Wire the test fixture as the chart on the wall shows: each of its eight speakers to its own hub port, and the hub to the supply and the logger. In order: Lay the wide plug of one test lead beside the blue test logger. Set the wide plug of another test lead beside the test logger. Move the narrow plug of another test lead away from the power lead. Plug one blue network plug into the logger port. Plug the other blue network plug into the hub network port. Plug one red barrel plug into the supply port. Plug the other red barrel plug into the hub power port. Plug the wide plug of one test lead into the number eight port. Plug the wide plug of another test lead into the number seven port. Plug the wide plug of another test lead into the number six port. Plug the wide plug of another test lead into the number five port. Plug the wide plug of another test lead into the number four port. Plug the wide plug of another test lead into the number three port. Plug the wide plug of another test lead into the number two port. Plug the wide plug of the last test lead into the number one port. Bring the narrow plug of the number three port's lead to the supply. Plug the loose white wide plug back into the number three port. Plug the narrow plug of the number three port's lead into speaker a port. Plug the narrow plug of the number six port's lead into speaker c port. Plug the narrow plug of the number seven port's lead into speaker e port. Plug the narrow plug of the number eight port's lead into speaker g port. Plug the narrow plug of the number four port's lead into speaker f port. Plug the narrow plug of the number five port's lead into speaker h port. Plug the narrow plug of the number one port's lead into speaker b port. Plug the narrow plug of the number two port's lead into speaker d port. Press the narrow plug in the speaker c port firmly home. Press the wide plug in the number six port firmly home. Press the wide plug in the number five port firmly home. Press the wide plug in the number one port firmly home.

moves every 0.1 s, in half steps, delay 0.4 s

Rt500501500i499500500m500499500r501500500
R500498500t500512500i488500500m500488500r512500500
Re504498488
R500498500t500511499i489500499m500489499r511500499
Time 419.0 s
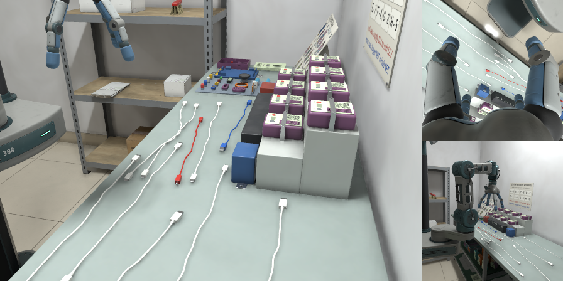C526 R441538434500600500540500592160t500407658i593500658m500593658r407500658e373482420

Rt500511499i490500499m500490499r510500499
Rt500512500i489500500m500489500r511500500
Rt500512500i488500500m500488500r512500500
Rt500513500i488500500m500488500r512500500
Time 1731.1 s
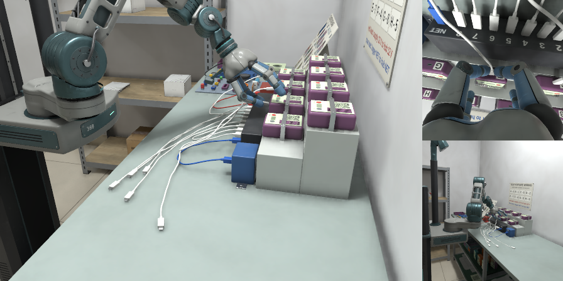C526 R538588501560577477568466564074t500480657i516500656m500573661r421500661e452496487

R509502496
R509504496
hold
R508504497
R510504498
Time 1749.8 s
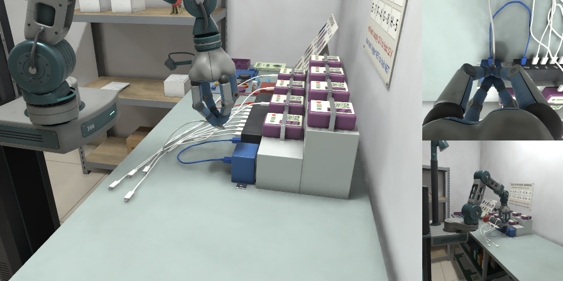C526 R509585452514599496585490552006t500485659i513500658m500510657r491500658e437489452

R502514501t500509496i488500494m500491495r509500495
R500510500t500507497i492500496m500494497r506500497
R500506500
Rt500507496i490500495m500493496r507500496
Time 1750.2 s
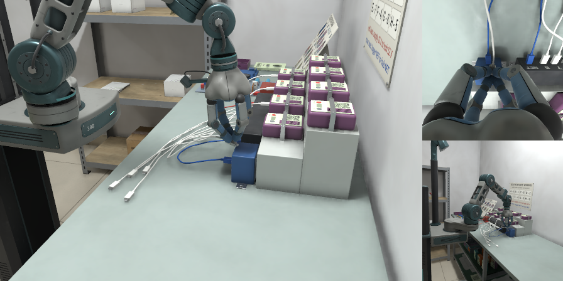C526 R515594451514599497585490552006t500485659i513500658m500510657r491500658e444492452

Rt500508496i489500495m500491496r508500496
Rt500509496i488500494m500490495r510500495
Rt500510495i486500493m500489494r511500494
Rt500497500i502500500m500488494
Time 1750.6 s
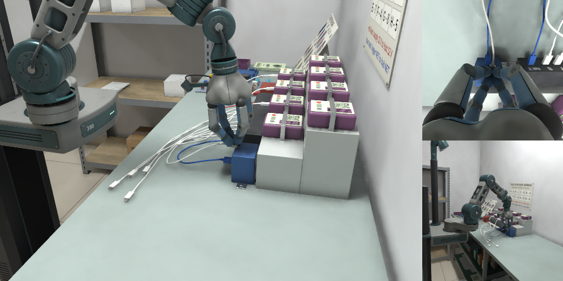C526 R515595451514599497585490552007t500485659i513500658m500511658r491500658e444492452

hold
Rt500497500
Rt500497500i502500500m500489494r511500494
Rt500497500i502500500
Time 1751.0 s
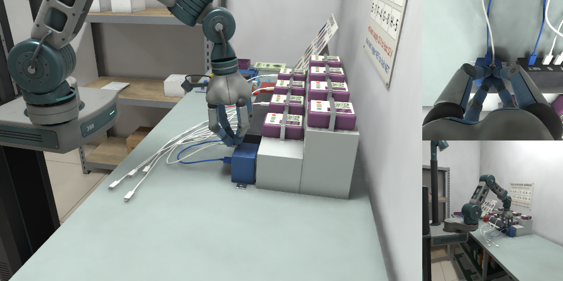C526 R515595451514599497585490552007t500485659i513500659m500510657r491500658e444492452

Rt500497500i502500500
Rt500497499i502500500
Rt500497499i502500500
Rt500497499i502500500
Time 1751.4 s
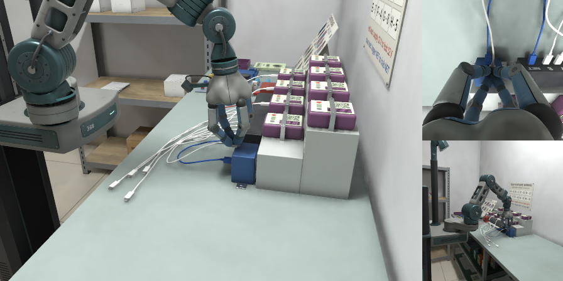C526 R515595451514599497585490552011t500480658i516500659m500510657r491500657e444492452

Rt500496500i502500500
Rt500495500i502500500
Ri502500500
Ri502500500
Ri502500500
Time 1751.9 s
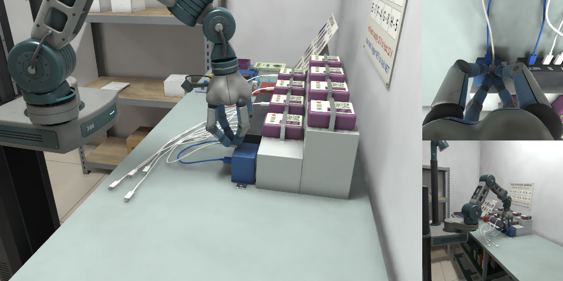C526 R515595451514599496585490552015t500476657i518500659m500510657r491500657e444492452

Ri502500500
Ri502500500
Ri502500500
Ri502500500
Ri502500500
Ri502500500
Ri502500500
Ri502500500
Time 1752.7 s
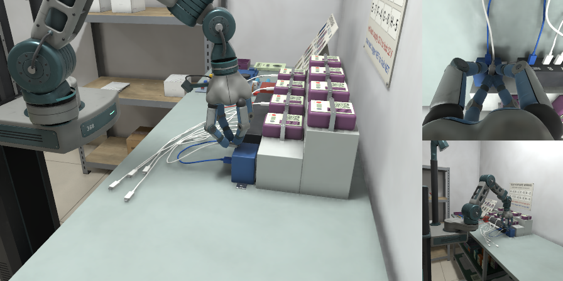C526 R515595451514599496585490552019t500472657i523500659m500510657r491500657e444492452

Ri502500500
Ri502500500
Ri502500500
Ri502500500
Ri502500500
R497504501499502497500i502500500
R496506500498504490500
R494506499494506481500i501500499
R493508501491508473500
R493508501491510469500i499500499r511500494
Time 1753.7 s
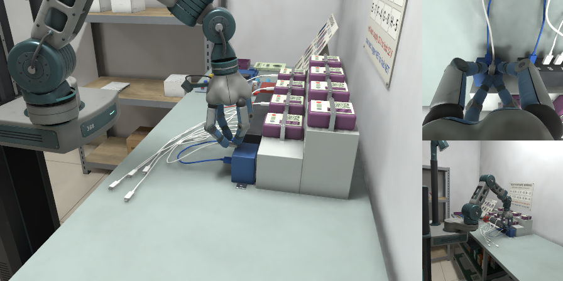C526 R515595451515599496585489552019t500472657i528500659m500510657r491500657e444492452

R493510501490508466500
R494510499490506468500
R494506499490504470500
R494504499492502476500
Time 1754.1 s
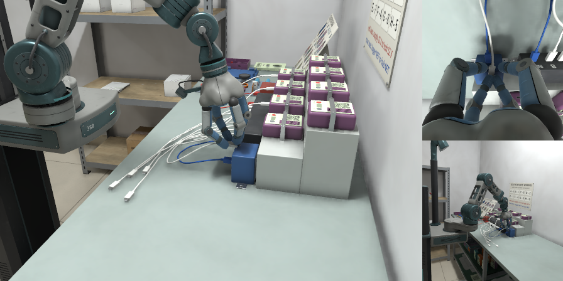C526 R515595451533594490584476548019t500472657i529500658m500510657r491500657e437490454

R496502500495502484500
hold
R500502500499500497500
hold
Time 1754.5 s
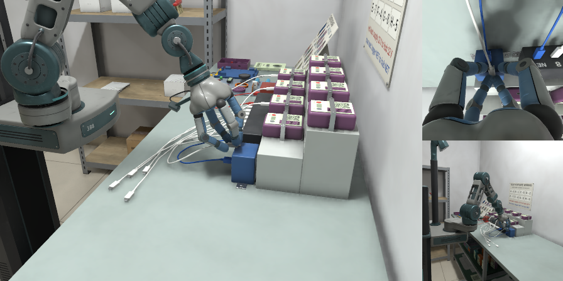C526 R514596451552584482579461548019t500472657i528500658m500510657r491500657e433489456

hold
hold
R499500497
hold
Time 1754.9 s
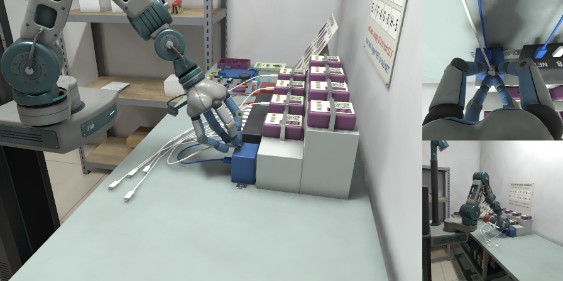C526 R514596451555582481578459548019t500472657i528500658m500510657r491500657e432489457

hold
R501502498
hold
hold
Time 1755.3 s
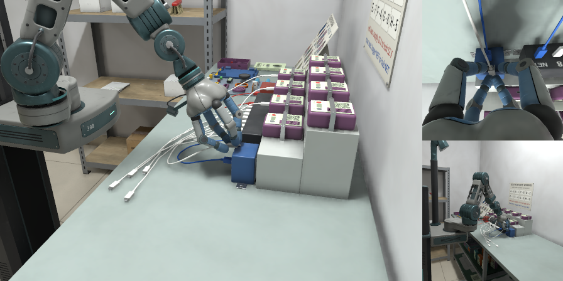C526 R514596450555582481578459548019t500472657i528500658m500510657r491500657e432489457

hold
Rt500504500i495500500m500495500r504500500
Rm500496500r503500500
Rt500504500i495500500
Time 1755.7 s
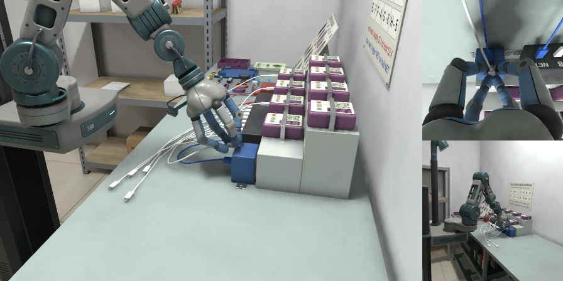C526 R514596450555582481578459548019t500472657i528500658m500510657r491500657e432489457

Rt500499500i495500500
Ri495500500
Ri495500500
R500502500i495500500r505500498
Ri495500500
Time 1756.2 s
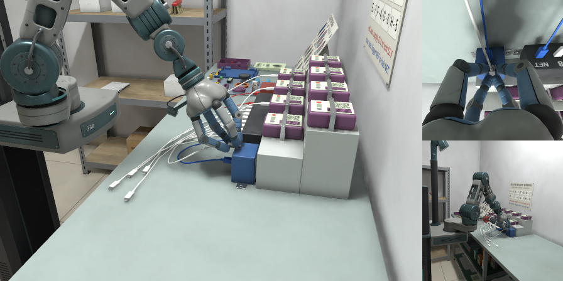C526 R514596450555582481578459548016t500476657i523500658m500511659r490500659e432489457

Rt500505498i491500496m500487494r512500494
Rt500511495i484500490m500479487r521500487
Rt500509496i486500492m500481489r519500489
Rt500509496i486500492m500480488r520500488
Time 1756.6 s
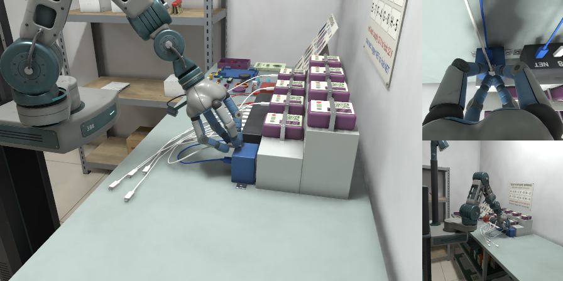C526 R514596450555582481578459548018t500474657i518500658m500511659r490500659e432489457

Rm500479488r521500488
Rt500510496i485500492m500478487r522500487
Ri484500491m500477486r523500486
Rt500511496i482500490m500476485r524500485
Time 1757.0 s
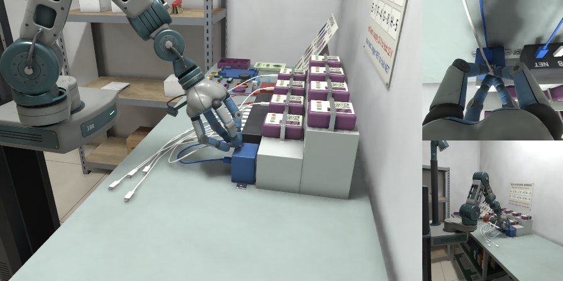C526 R514596450555582481577459548014t500477656i515500656m500509659r491500659e432489457

Rt500511495i481500489m500475484r525500484
Rt500512494i480500488m500474483r526500483
Rt500513494i479500488m500473482r527500482
Rt500513494i478500487m500472481r528500481
Rt500514494i477500486m500471480r529500480
Rt500515493i476500485m500470479r530500479
Ri475500484m500469478r531500478
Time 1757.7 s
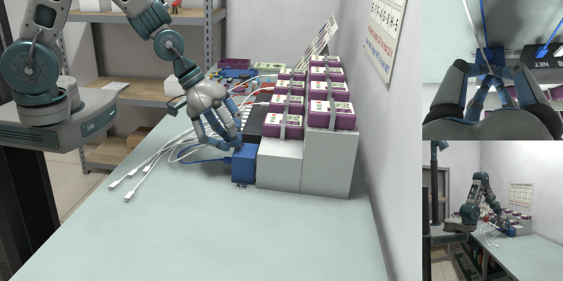C526 R514596450555581481577459548013t500477656i515500656m500509659r491500659e432489457

Rt500507502i507500500m500501500r499500500
Rt500509502m500501500r499500500
Rm500499500r501500500
Ri504500498r502500499
Ri500500498
Ri495500498
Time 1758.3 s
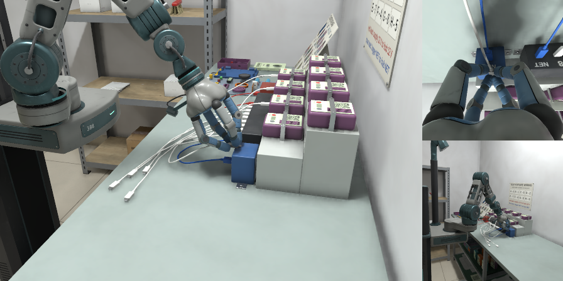C526 R514596450555582481578459548012t500481659i521500657m500512659r489500659e432489457

hold
hold
Ri495500500
Ri494500501
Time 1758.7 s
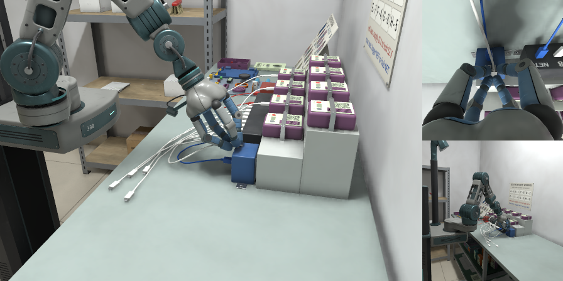C526 R514596450555582481578459548009t500484659i524500656m500512660r489500659e432489457

hold
Ri492500500
Ri489500497
Rt500508497i491500496m500487494r511500495
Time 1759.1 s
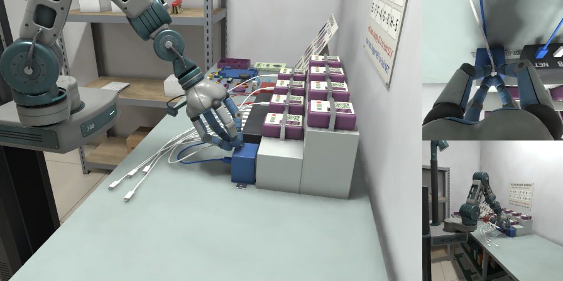C526 R514596450555582481578459548009t500484659i523500657m500512660r489500659e432489457

Rt500518490i476500486m500473483r525500484
Rt500526483i464500475m500461470r537500472
Rt500528481i460500472m500457465r538500468
hold
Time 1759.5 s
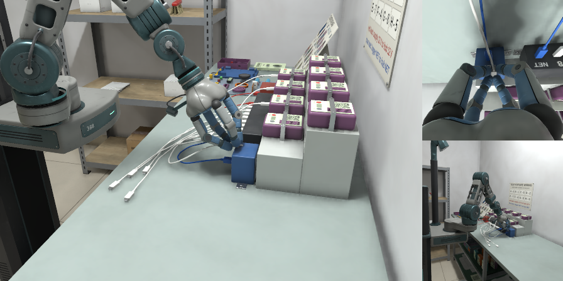C526 R514596450555582481578459548009t500484659i522500659m500512660r490500659e432489457

Ri462500473r536500470
R498502499499500502500
hold
hold
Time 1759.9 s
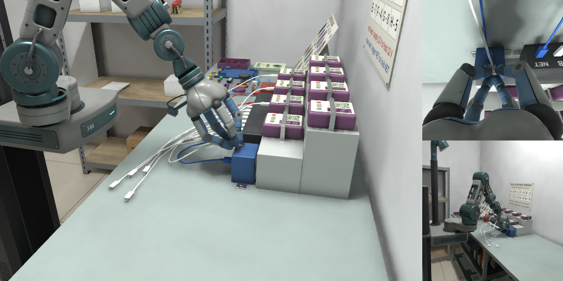C526 R514596450555582481578459548007t500486658i520500658m500511660r494500657e432489457

Rt500496498i500500499m500501500r500500501
Rt500491498m500501500r499500500
Rt500491498i499500500m500499500r501500500
R500502500t500490499m500498499r501500499
Rt500497501
Rt500503502
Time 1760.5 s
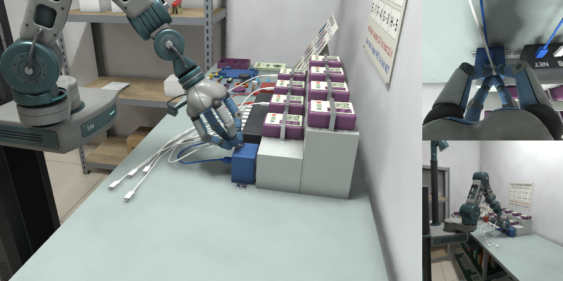C526 R514596450554582481578459548013t500481656i522500658m500513660r493500657e432489457

Rt500506502
hold
hold
hold
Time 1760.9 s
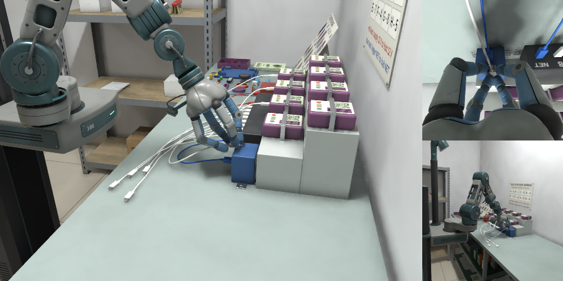C526 R514596450554582481578460548021t500474656i521500658m500514661r492500657e432489457

Ri498500499m500492497r501500500
Rt500511495i483500492m500478488r515500492
Rt500520489i470500482m500465476r528500480
Rt500526484i463500473m500457465r536500470
Rt500524485i464500474
Rt500523486i465500475
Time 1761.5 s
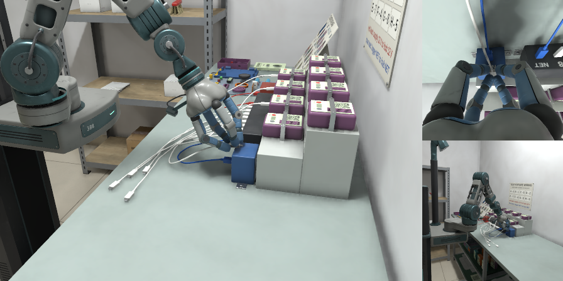C526 R514596450554582481578460548013t500480657i519500657m500512660r493500657e432489457

hold
hold
R497502501
R492500503
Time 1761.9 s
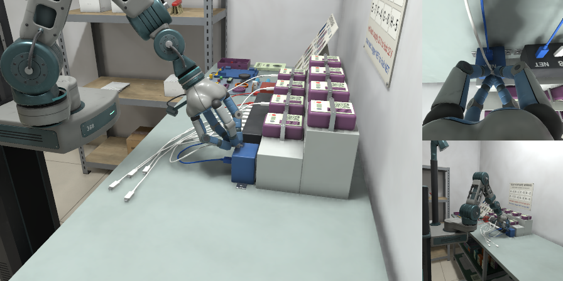C526 R514596450555582481578459548011t500482656i517500656m500511660r495500656e432489457

R487496504
R482494504
R479494505t500520489i468500479m500461470r530500476
R479496505i476500483r528500477
R485496503t500515491i475500482m500461469r529500476
